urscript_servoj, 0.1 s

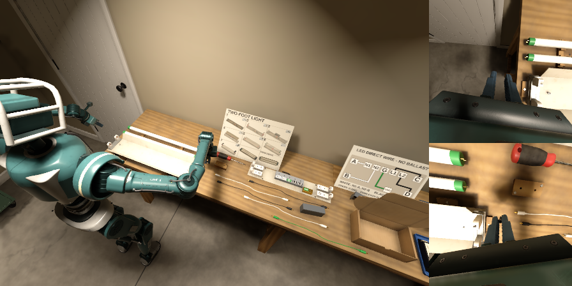R joints 55 66 -59 82 -103 87 -8, 465 -464 99, -1 -1 -100, 35 -94 1, 8. L joints 79 77 -94 124 -122 63 48, 436 318 133, 43 0 -90, -13 -99 -6, 19. Torso joints 487. Base. Camera -146 -749 1050, 61 24 -76, 38 -92 1
servoj([0.9617, 1.1603, -1.0355, 1.4321, -1.8030, 1.5159, -0.1439]) # right
rq_move(237) # right
servoj([1.3731, 1.3370, -1.6466, 2.1677, -2.1300, 1.1007, 0.8304]) # left
rq_move(211) # left
set_torso([0.487])
set_base([0.000, 0.000, 0.0000])

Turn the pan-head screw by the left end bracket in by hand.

servoj([0.9366, 1.2158, -1.0179, 1.6127, -1.7775, 1.5405, 0.1475]) # right
rq_move(255) # right
servoj([1.4040, 1.1759, -1.6641, 2.1520, -2.0178, 1.2326, 0.8269]) # left
